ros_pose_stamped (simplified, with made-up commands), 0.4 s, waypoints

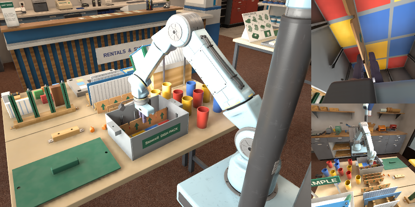R 567 128 67, 0 0 -100, -100 -6 0, 13. Base. Camera -241 535 661, 75 -44 -50, -53 -85 -3
pose: {position: {x: 0.5669, y: 0.1283, z: 0.0673}, orientation: {x: -0.729, y: 0.684, z: -0.001, w: 0.000}}
gripper: {position: 0.0130}
base: {forward: 0.0000, left: 0.0000, turn_left: 0.000}

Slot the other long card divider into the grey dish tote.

pose: {position: {x: 0.5688, y: 0.1285, z: 0.1024}, orientation: {x: -0.729, y: 0.684, z: -0.008, w: 0.006}}
base: {forward: 0.0000, left: 0.0001, turn_left: 0.000}
